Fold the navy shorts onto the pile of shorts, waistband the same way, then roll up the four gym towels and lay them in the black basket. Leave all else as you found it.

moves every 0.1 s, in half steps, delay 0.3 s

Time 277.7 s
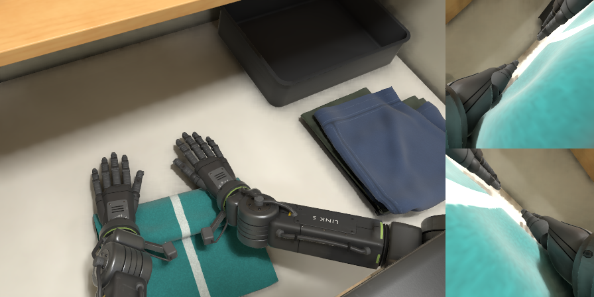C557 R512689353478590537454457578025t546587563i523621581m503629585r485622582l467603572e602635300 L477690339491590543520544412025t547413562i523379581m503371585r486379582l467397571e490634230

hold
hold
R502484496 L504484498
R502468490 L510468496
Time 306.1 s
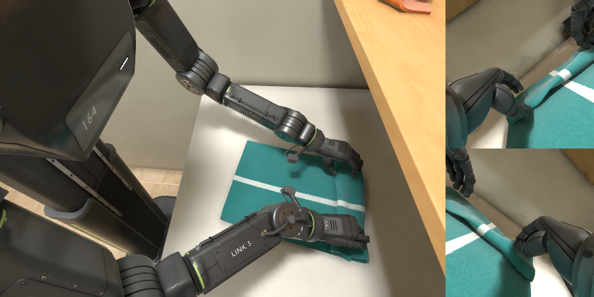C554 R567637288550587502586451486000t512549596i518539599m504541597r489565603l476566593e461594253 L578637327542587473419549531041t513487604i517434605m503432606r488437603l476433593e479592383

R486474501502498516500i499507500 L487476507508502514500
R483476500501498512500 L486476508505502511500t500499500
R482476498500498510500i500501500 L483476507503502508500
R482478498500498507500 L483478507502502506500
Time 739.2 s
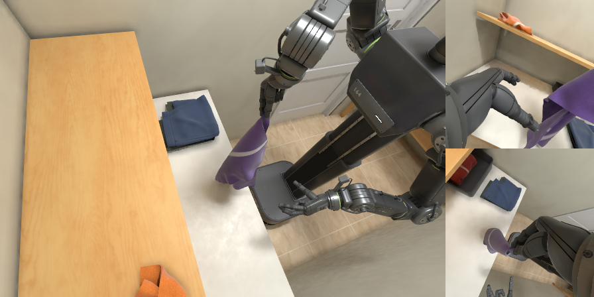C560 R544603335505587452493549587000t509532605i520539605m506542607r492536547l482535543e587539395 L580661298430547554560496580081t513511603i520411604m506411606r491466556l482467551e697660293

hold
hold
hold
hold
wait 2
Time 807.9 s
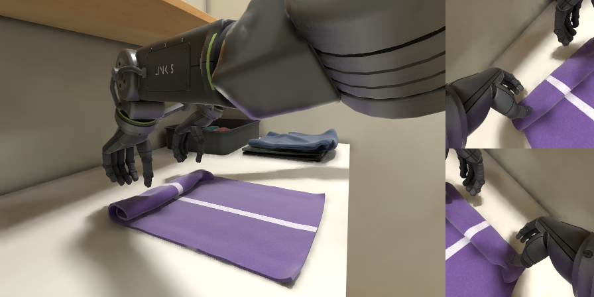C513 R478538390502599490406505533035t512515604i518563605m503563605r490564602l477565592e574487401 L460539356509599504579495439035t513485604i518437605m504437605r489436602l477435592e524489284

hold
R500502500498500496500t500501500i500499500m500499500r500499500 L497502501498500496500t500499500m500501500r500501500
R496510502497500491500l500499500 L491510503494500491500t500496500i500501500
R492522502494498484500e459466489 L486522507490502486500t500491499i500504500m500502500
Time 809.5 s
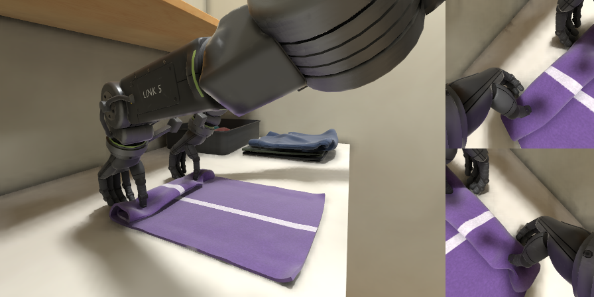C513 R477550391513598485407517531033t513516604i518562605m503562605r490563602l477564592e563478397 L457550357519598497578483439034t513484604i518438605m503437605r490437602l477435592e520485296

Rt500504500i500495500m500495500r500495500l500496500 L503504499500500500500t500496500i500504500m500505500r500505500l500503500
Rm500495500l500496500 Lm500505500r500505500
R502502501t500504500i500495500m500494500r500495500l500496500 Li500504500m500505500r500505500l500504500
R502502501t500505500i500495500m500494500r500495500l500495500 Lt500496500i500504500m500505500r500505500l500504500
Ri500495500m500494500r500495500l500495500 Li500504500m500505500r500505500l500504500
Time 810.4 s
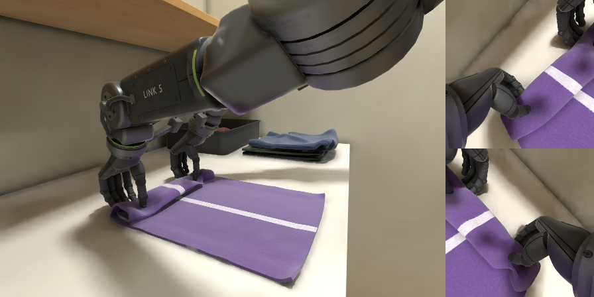C513 R477550391513598485407517531023t513518605i518554605m503553606r490554602l477556592e563477397 L457551357519598497577483439024t512483604i518445605m503447605r490447602l477442592e520485296

Ri500493500m500492499r500495500l500494500e495494504 Li500505500m500506499r500505500l500506500
Ri500492499m500493499r500495500l500494500 Li500505500m500506499r500505500l500506500
Ri500491498m500492498r500495500l500494500 Li500505500m500506499r500505500l500506500
Ri500492497m501492498r500495500l501494500 Li500506500m500506500r500506500l500506500
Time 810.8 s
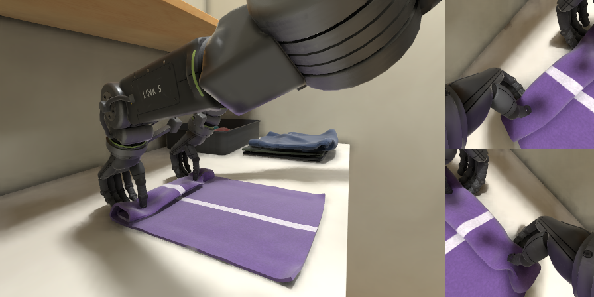C513 R476550391513598485407517531020t513516605i518549606m503548606r490548602l476549592e563477397 L457551357519598497577483439021t512484604i518449605m503451606r489453602l477449592e520485296

Rt500516497m501495497r500494500 Li500507499m500506499r500506500l500506500
Rt502534490i498486494m501492495 Li499508498m500507499l501505499
Rt504547480i497480490m501489493 Lt500497500i499507498
Rt505546477i497477488m501489494 Lt501478496i499510496m501506497
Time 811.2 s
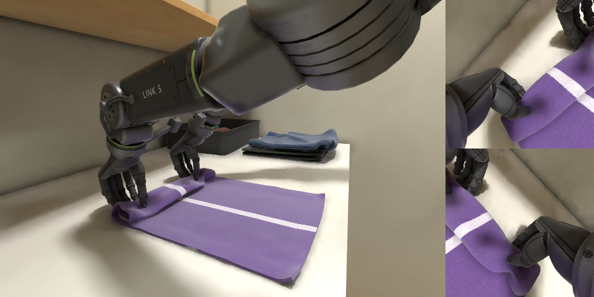C513 R476550391513598485407517531017t514513605i518543605m503542606r490542603l477542592e563476398 L456551358519598497577483439018t512486604i518453606m503456606r489459603l476456592e520485296

Ri497477487m501488494l500499500 Lt503462488i498518492m502509494
Rt504541477i497475486m501487493 Lt506451478i497523487m502513492
Rt504541477i497474485m501486493 Lt506455478i497522487m502513493
Rm501485493 Lt506457477i497522486
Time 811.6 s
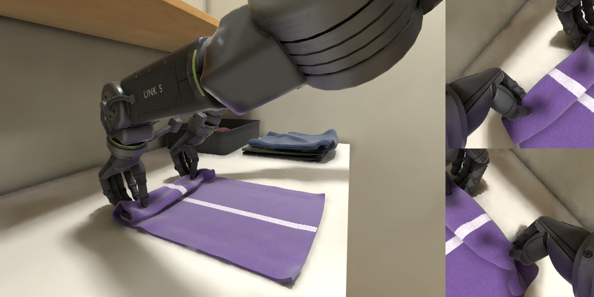C513 R477550391513598485407517531004t515524604i518542606m504541605r489539603l477540592e563476398 L457550357519598497577483439012t513484605i518459605m503460606r489462603l477460591e520485296

Rt504541476
Ri496474485 Lt506457476
Rt504541476m502487492
hold
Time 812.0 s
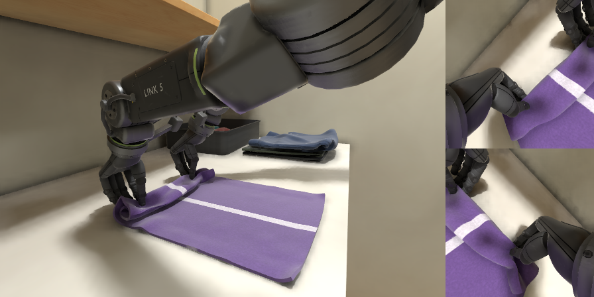C513 R477550391513598485407517531002t515526604i518541605m503539606r489539603l477540592e563476398 L457550357519598497577483439003t512477604i517462604m504461605r489462603l477460591e520485296

R503506502502500504500t504542476 L501506498502500504500
R505500503505502511500 L503502499506498509500t506457476
R509496504508502520500e537528542 L506496499512498518500
R512488503511504529500t504542475 L510490500518498527500
R515484503511504537500 L513484499524496533500
R516480501514504541500 L514480497527496535500
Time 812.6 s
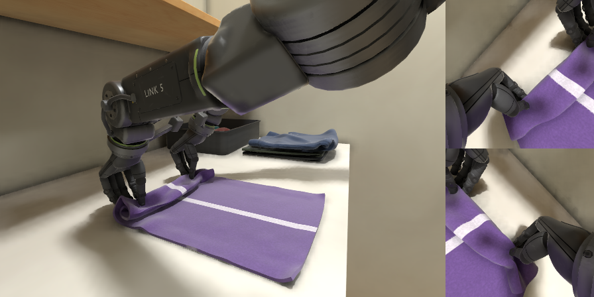C513 R476550391512598486406515532001t516526604i518541605m503539606r490539603l477540592e563477399 L457550358518598498578484439003t512476604i518461604m504461606r489462603l477460591e521485296

R517478500512504542500 L515478496529496536500
R517476497514504543500 L516476494529496536500
R518476495514504543500 L517476492529496536500m502513491
R517478492514504543500 L517476490529496536500
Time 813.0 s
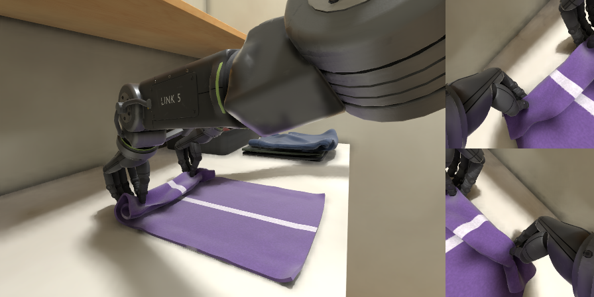C513 R477548391494600493406497534000t516527604i518541605m503539606r490539602l477540592e572483407 L458548358503600508580503440001t512474604i518460605m503461606r489462603l477460591e526491287

R519480494514504543500 L517478490527496538500
R519480494514504543500 L520480489527496538500i496524485
R519482494516504545500 L520482489527496538500
R520484492516504545500e543532479 L522484489527496538500
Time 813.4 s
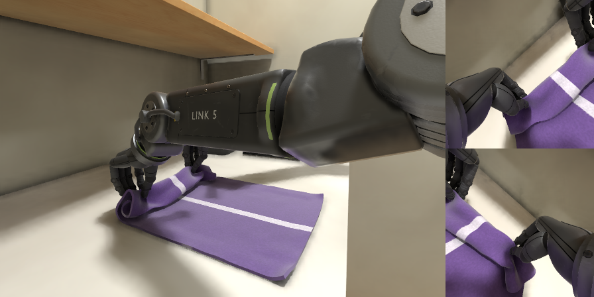C513 R479544391472596501410473535000t516528604i518542605m503539606r490539602l477540592e581489409 L459544358483596523578527444001t512473604i518460605m503460606r489462603l477460591e535496280

R524486490516504545500e540528476 L526488486527496538500
R528492487514504543500 L530494484527496535500
R532498485514504541500t503539476 L535500480525496534500
R534504482511504537500 L538506480523496530500
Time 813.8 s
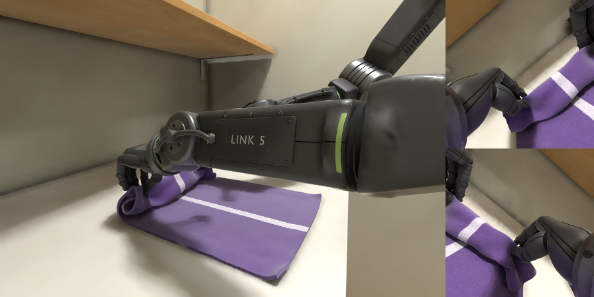C513 R481541390451587510420451533000t516529604i518543606m503540606r490539602l477540592e589495406 L461541356464586537571550451000t512473604i518460605m502460606r489462603l477460591e546501278

R535506480508502527500 L539508478518498524500
R535508480505502518500 L538510480
R534510482502500511500 L538512480
R536512483 L537514481
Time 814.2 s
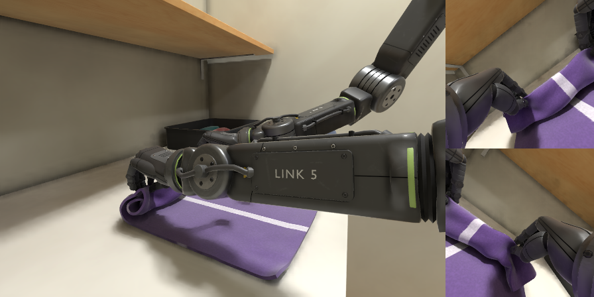C513 R484540388434573517433432530000t516529604i518543606m503540607r490539602l477540592e595499402 L465540354449572547561569461000t512472604i518459605m502460606r489462603l477460591e558505280

R535514485500500500500 L536514483498500499500
R535514485499500494500 L534512482496500495500
R532516485497500491500 L533514484494500491500
R527514485495498487500 L527514485492502490500
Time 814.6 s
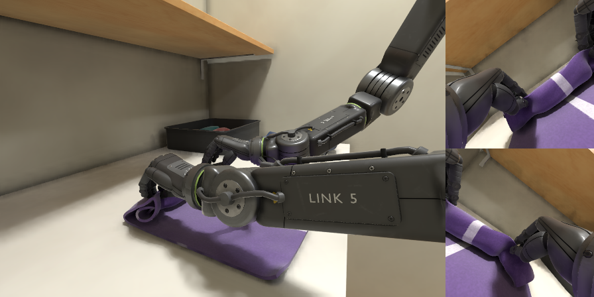C513 R490542385428567519439426529000t516530604i519544606m503540607r490539602l477540592e598501401 L471542351445567550557574465000t512472603i518459605m502460606r489462603l477460591e564506279

R522514489495498487500 L522516489491502489500
R514512493495498487500 L514512493492502490500
R509510497 L511510495494500491500
L507506497496500495500
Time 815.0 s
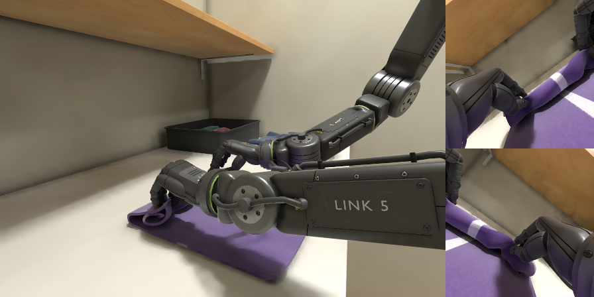C513 R495544383431570518436429530000t516530604i518544606m503540607r490539602l477540592e602502400 L476545348447570548560571462000t512472603i518459605m502460606r489462603l477460591e568506276

R503504499499500497500
R503500499
hold
hold
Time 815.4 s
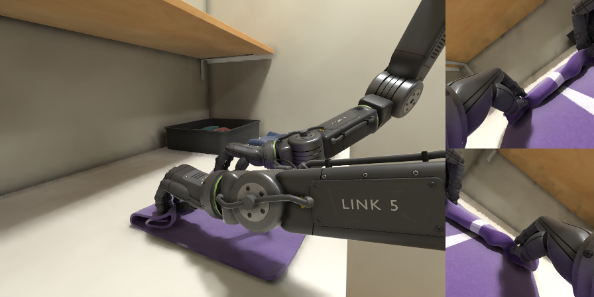C513 R496546382435575515431434531000t516529604i518543606m503540607r490539602l477540592e604502400 L478547347451575546563566460000t512472604i518459605m502460606r489462603l477460591e569506274

R508500498496500485500t503538477l500501500 L507500497491502489500t506462478i496524486m503514492r500499500
R512502496490498472500t501529486i497483492m501495495r499506501l499504500 L512500493482504476500t504471486i498514492m502505495r499493501l498494502
R516498494486496459500t498505498i499503499m500512499r499515501l497519502 L516498491475504466500t501493498i500493501m500488501r499485501l497483502
R516496491484494455500t496487501i500518499m500520499r500520500l498525500e494490527 L518496491471504461500t500512501i500481501m500477501r499477500l499477501
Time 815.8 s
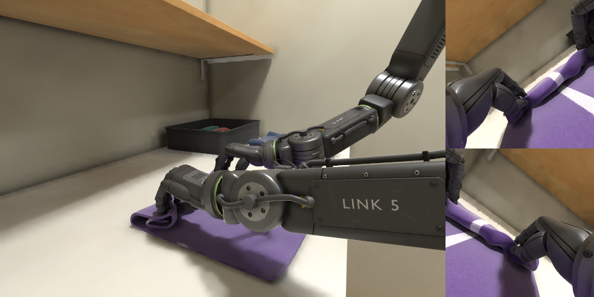C513 R496546381436575515431435531000t516529604i518543606m503540607r490539602l477540592e604502400 L478547347451575545563566459000t512472604i518459605m502460606r489462603l477460591e569506274

R513494492483494454500t496483501i499519499m501520499r500520500l501520499e480486533 L514496493471504461500t500516501i500479499m500482499r501482499
R509496494483494454500t497482501i498517498m502516499r501511499e469482532 L509496497471504461500t500518501i499481497m501483497r502491499l502491499
R505498496483494454500t499492500i499508499m501507499r501506499l502504499e461478529 L504498501471504461500t500508500i499491499m500494498r501494499l502495499
R502498497484494453500t500498500i500501500m500502500 L503498502469506460500t500502500i500499500m500498500
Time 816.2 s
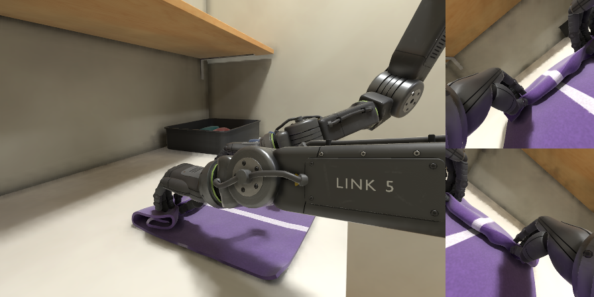C513 R499547381450586510420450534010t515528604i518551606m502551606r489552603l474555594e605502402 L480547346464586537571551452009t513471603i518450606m503449607r488448603l475446593e565504268

R499496497484494453500t500502500m500499500r500502500 L502496501469506460500t500499500
R498494499484496455500 L499496502471506461500r500499500
R498490499488496465500t500501500m500499500 L499490502477504470500m500501500
R497484501491496474500 L499484502486502478500
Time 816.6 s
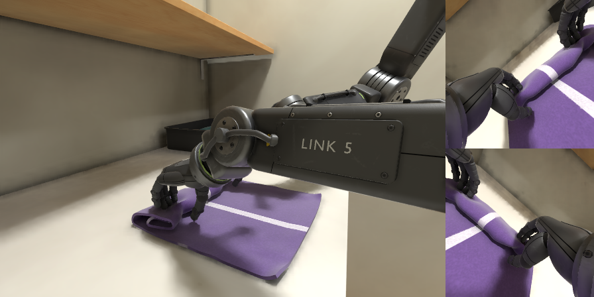C513 R500547380473596500410475535040t512513604i517566605m503565605r490564602l477566592e600499407 L482548345485596522579526444040t513487604i517434605m503434605r490436602l477435592e555501266

R496476502494498481500 L498476503490502486500m500502500
R491470506496498485500 L491468506491502489500
R483464510495500487500 L483464510491502489500m500501500
R473464515496498485500 L473462515490502486500
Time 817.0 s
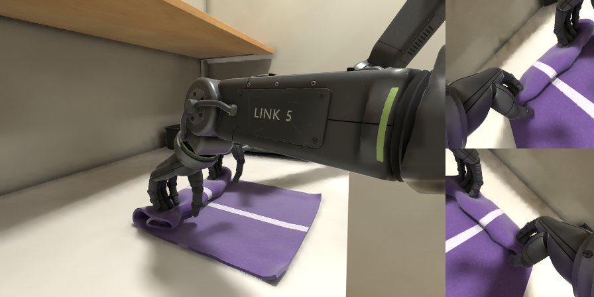C513 R500546379494600492406497534037t513515604i518564605m503565605r490564602l477566592e593495409 L482547345503600509580503440038t513486604i518436605m503435605r490436602l477434592e546499268

R461468522494498481500 L461466522488502485500
R452472525492498480500 L453472526488502482500
R454480525494498481500 L454480525488502485500
R465488520496498485500 L464488521490502486500
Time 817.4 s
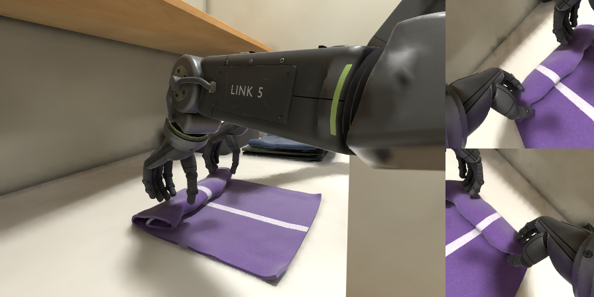C513 R498541381502599489406506533037t513515604i518564605m503564605r490565602l477566592e588493410 L480542346510599504579495439037t513486604i518436605m503436605r490435602l477434592e540497271

R479492513 L479492513
R492494504498500496500
R499496502
L502498501
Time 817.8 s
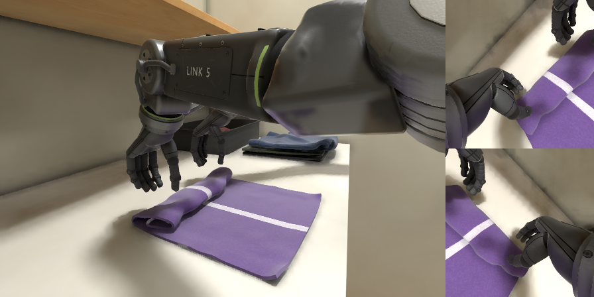C513 R491538384513598486407517531037t513515604i518564605m503564605r490565602l477566592e579487409 L473538350519598497577483439037t513486604i518436605m503436605r490435602l477434592e531494279

hold
hold
R500506500t500503500i500498500r500499500l500499500 L499506502t500497500i500501500m500501500r500501500
R500514500t501508499i500496500m500498500 L494512501t500492499i500503500m500502499
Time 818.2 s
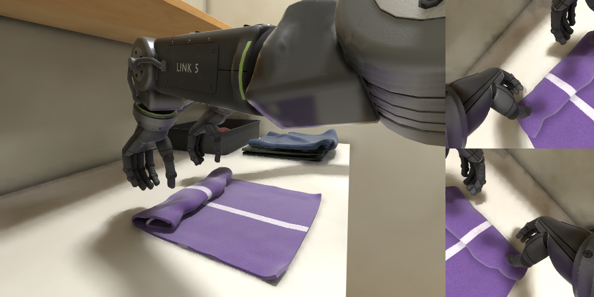C513 R490538385515598485407519531037t513515604i518564605m503564605r490565602l477566592e577486409 L472538350520598496577481439037t513486604i518436605m503436605r490435602l477434592e530493281

R497526501t500501500i500499500m500499500 L492524502t500498500i500501500m500501500
R497534501t500498500 L491532503t500502500m500499500
R497540501 L493540503
R500542500 L497542501m500499500
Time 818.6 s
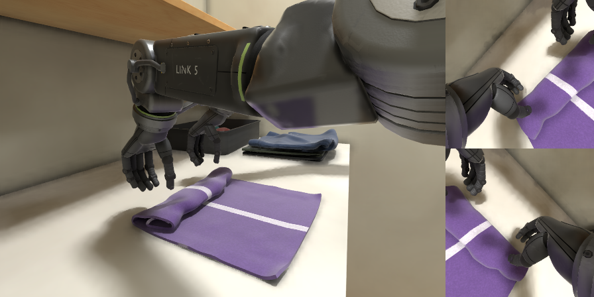C513 R489538385515598485407519531033t513517604i518563605m503564605r490564602l477565592e577486408 L471539351520598496577481439033t513483604i518437605m503437605r490436602l477434592e530493282

R502540501 L500540500
R503536499 L503536499
R503528499 L504528501
R503520499 L503522499
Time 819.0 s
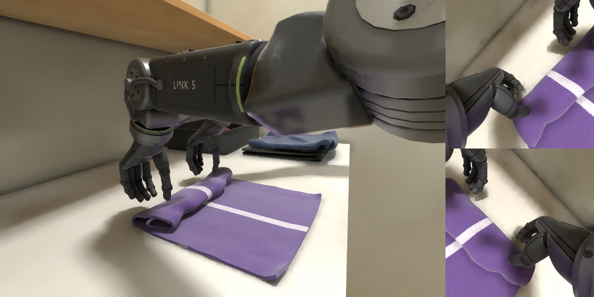C513 R489545385515598485407519531034t513516604i518563605m503563605r490564602l477565592e576487406 L470545351521598496577481439035t513484604i518437605m503436605r490436602l477434592e530493284

hold
hold
Lt500498500
R500504500 Lt500498501
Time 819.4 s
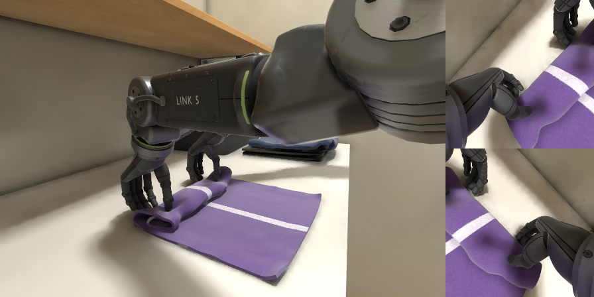C513 R489550385515598485407519531036t512515604i518563605m503563605r490564602l477565592e576487404 L470550351521598496577481439036t513485604i518437605m503436605r490436602l477434592e530493285

hold
Rt501501500 Lt500497501
R503504499t501502500
Rt500505500i500495500m500495500r500495500l500495500 L503506499t500493499i500504500m500505500r500505500l500503500
Lt500493499
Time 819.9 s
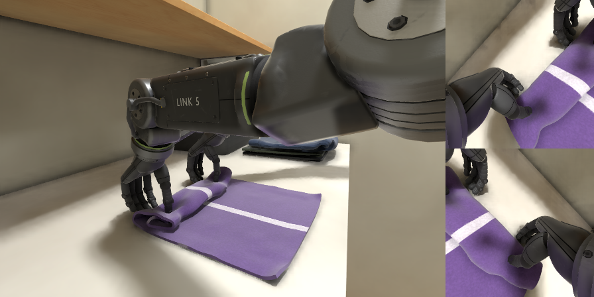C513 R489550385515598485407519531036t512514604i518563605m503563605r490564602l477565592e575487404 L470550351521598496577481439037t513486605i518437605m503436605r490436602l477434592e530493286

Ri500495500m500495500r500495500l500495500 Lt500496499i500504500m500505500r500505500
Rt501505500i500495500m500495500r500494500l500495500 Lt500499500i500504500m500505500r500505500l500503500
Ri500495500m500495500r500494500l500495500 Li500504500m500505500r500505500l500503500
Rt501502500i500495500m500495500r500494500l500495500 Li500504500m500505500r500505500l500503500
Rt501501500i500495500m500495500r500494500l500495500 Li500504500m500505500r500505500l500504500
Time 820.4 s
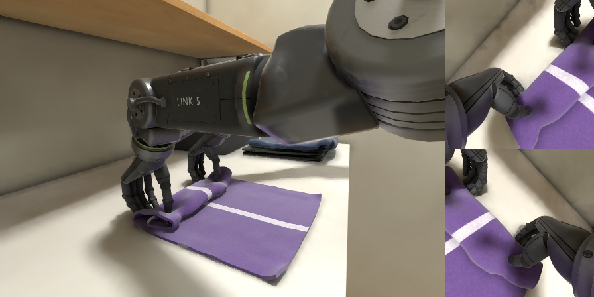C513 R489550385515598485407519531030t512515604i518558605m503558605r490559602l477560592e575487404 L470550351521598496577481439031t512485605i518441605m503441605r490441602l477437592e530493286

Ri500495500m500495500r500494500l500495500 Li500504500m500505500r500505500l500504500
Ri500494500m500495500r500494500l500495500 Li500504500m500505500r500505500l500505500
Ri500494500m500495500r500494500l500495500 Li500504500m500505500r500505500l500506500
Ri500494500m500495500r500494500l500495500 Li500504500m500506500r500505500l500506500
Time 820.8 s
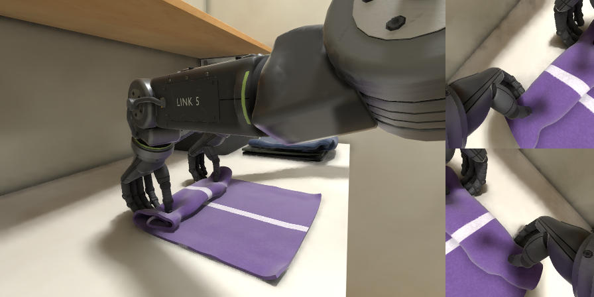C513 R489550385515598485407519531025t512515605i518552606m503553605r490552603l477554592e575487404 L470550351521598496577481439027t512486605i518446605m503447605r490447602l477441592e530493286

Ri500493499m500495500r500494499l500494500 Li500505500m500506499r500505500l500506500
Ri500493499m500494500r500494499l500494500 Li500505500m500506499r500505500l500506500
Ri500493498m500494500r500495499l501494500 Li500505500m500507499r500505500l500506499
R503504499m500494499 Li500506500r500505500l500506499
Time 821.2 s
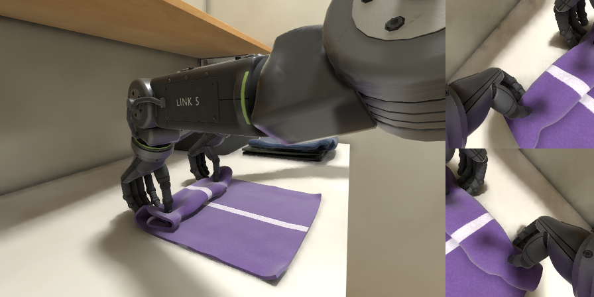C513 R489550385515598485407519531020t512514605i518546606m503547606r489545603l476548592e575487404 L470550351521598496577481439023t512486605i518450605m503452606r490453602l477448592e530493286

Rt501516498i499495498m500497498 Li500506499m500506499r500504500l500506500
Rt503533491i498488494m501493496 Li500507498l500505500
Rt505546480i497481489m501489493 Lt501485498i499505498m501504498
Rt506545477i497480487m501488493 Lt503468491i498512494m501507495
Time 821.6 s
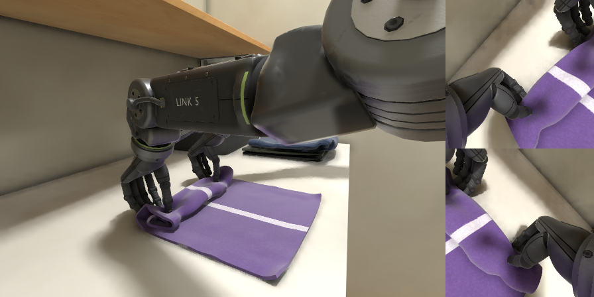C513 R489550385515598485407519531014t513513605i518539605m503541606r489540602l477541592e575487404 L469550352521598496577481439018t512487605i518455606m503457606r489459603l477455592e530493286

Lt505455481i497519490m501512493
Rt505542477m501488494 Lt505457478i497520489m501512493
Rt505542476 Li495519489m501512493
Rt505543476m501488493 Lt505460477i495522486m501512493
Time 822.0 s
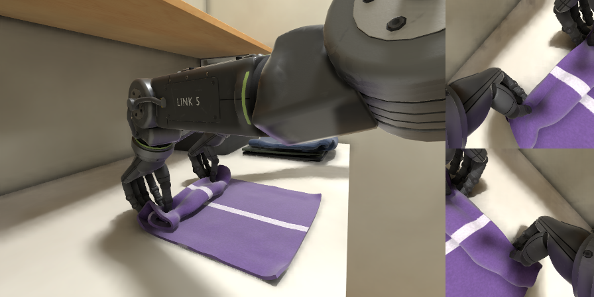C513 R489550385515598485407519531002t513523604i517537604m504538604r489539602l477540592e575487404 L470550351520598496577481439006t513480604i518462604m503460605r490462602l476460592e530493286

Li496523486
Lt506460477
R503504499502500501500 L502506497499500502500t506460477
R504502501504502508500 L503502495503498507500
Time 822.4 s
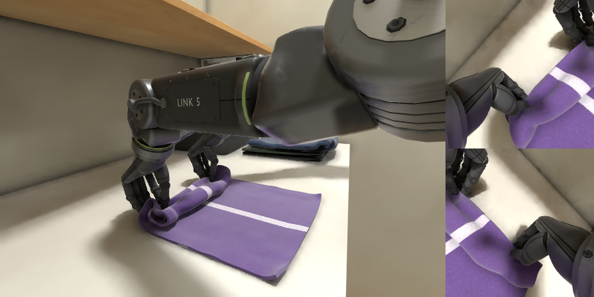C513 R489550385515598485407519531001t513524604i517538604m503538605r489539602l477540592e575487404 L470550352520598496577482439000t513474604i518461605m504462605r489461603l476460592e530493286

R506496499506502516500e520512513 L504498493508498513500
R508490498509502526500 L506490492516498523500t506459476
R509484497511502534500 L508484491521498529500
R511480495514504541500 L510480490525496534500
R513478495514504543500 L511476491527496535500
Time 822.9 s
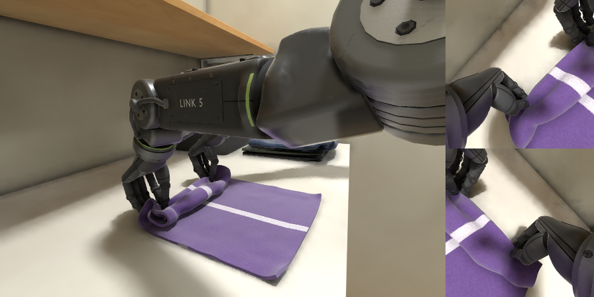C513 R489550385512598486407516532001t513524604i518538604m504538605r489539602l477540592e577488404 L470550352518598498578485439000t513474604i518460605m503462605r489461603l476460592e531494284

R513476495514504543500 L513476492529496536500
R514476493514504543500 L514474493529496536500
R516476494514504543500 L517476492527496538500
R517476492516504545500e552526492 L516474491527496538500
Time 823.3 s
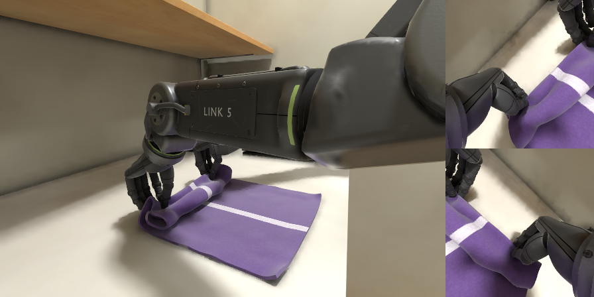C513 R489547385493599493406495534001t513525604i518539604m504538605r489538602l477540592e585492407 L470547351501599510580505440000t513473604i518460605m503461606r489461603l476460592e538498277

R519476494516504545500 L518476491527496538500
R520478492516506545500 L518478491527496538500
R521482490514504543500 L521482490529496536500
R522484489513504545500 L522484489529496536500
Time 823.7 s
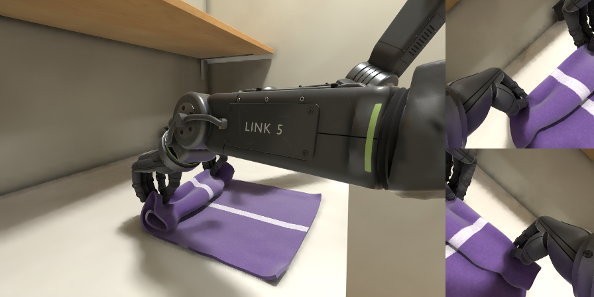C513 R490543384470595502411471534000t513526604i518539605m504538605r489538602l477540592e593497406 L471544350482595525578530444000t513472604i518460605m503461606r490461602l476460592e548501271

R526488486514504543500 L529490486529496536500
R530494484514504543500 L533496484526496537500
R536502483513504538500 L537502481524496533500
R538506480511502534500 L538506480520496528500
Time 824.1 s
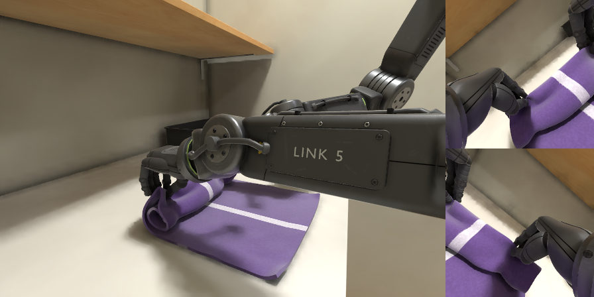C513 R493540383449585510421449533000t513526604i518540605m503538605r489538602l477540592e601501403 L474540349463585538571552452000t513472604i518459605m503461606r490462602l476460592e559503270

R538510480508502524500 L538510480514496519500
R536510479 L538512480
R537512481i496476485 L537512481
R537512481 L537514481
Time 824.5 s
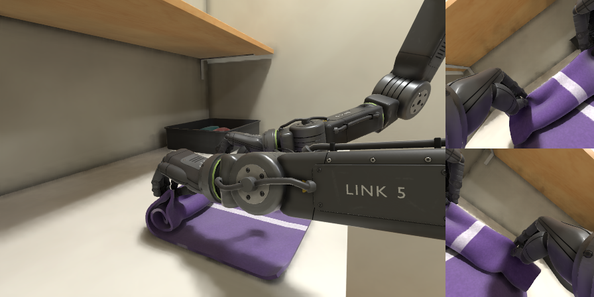C513 R497540381433572517434431530000t513527604i518540605m503539606r489538602l477540592e607503398 L478540346448571548560570461000t513471603i518459605m503461606r490462602l476460592e570505271

R536514483499500497500 L536514483497500498500
R533516484498498492500 L534514482495502494500
R530516484496498488500 L530516484492502490500
R526516486495498487500 L525516488492502487500
